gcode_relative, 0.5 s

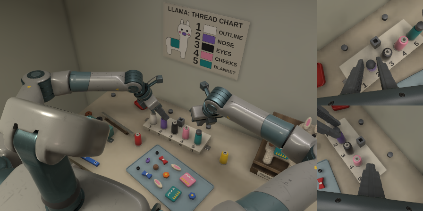R 669 -148 141, 43 25 -87, 50 -86 0, 0. L 710 20 102, 36 -35 -87, -71 -71 0, 33. Base. Camera -134 -248 921, 71 25 -65, 32 -95 -1

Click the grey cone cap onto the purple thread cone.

T2 G91 G1 X2.6 Y-2.3 Z20.7
